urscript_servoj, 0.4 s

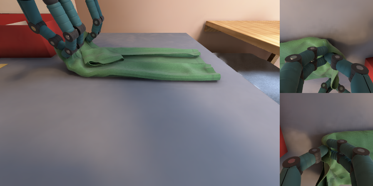R joints 127 10 -98 52 -73 73 -21, 554 146 857, 11 2 -99, -5 -100 -3, 0, tips 0 -6 142, 12 8 145, -12 8 145. L joints 141 64 -123 130 -98 53 167, 439 150 859, 24 0 -97, 27 96 6, 0, tips 0 5 143, 12 -5 144, -12 -6 145. Torso joints 401. Base. Head 0 38. Camera 184 0 941, 79 0 -62, 0 -100 0
servoj([2.2092, 0.1754, -1.7025, 0.9093, -1.2701, 1.2699, -0.3607]) # right
rq_move(255) # right
set_thumb([0.000, -0.006, 0.142]) # right
set_index([0.012, 0.008, 0.145]) # right
set_middle([-0.012, 0.008, 0.145]) # right
servoj([2.4583, 1.1099, -2.1409, 2.2683, -1.7051, 0.9231, 2.9146]) # left
rq_move(255) # left
set_thumb([0.000, 0.005, 0.143]) # left
set_index([0.012, -0.005, 0.144]) # left
set_middle([-0.012, -0.006, 0.145]) # left
set_torso([0.401])
set_base([0.000, 0.000, 0.0000])
set_head([-0.0014, 0.6639])

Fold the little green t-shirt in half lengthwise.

servoj([2.2136, 0.2365, -1.6783, 0.9718, -1.2597, 1.2664, -0.4173]) # right
set_thumb([0.000, 0.011, 0.133]) # right
set_index([0.012, -0.006, 0.139]) # right
set_middle([-0.012, -0.006, 0.139]) # right
set_thumb([0.000, -0.011, 0.134]) # left
set_index([0.012, 0.008, 0.138]) # left
set_middle([-0.012, 0.008, 0.138]) # left
set_head([-0.0040, 0.6636])
